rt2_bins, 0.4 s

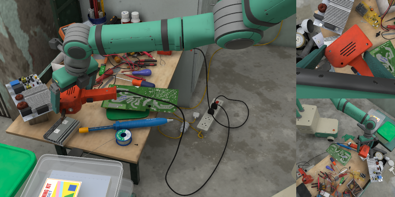R 432 -611 146, 12 -36 -93, -95 -31 0, 118. Camera 568 198 817, -34 -67 -65, -88 47 -2

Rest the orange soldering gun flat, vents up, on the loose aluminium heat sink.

0 133 128 72 127 129 129 40
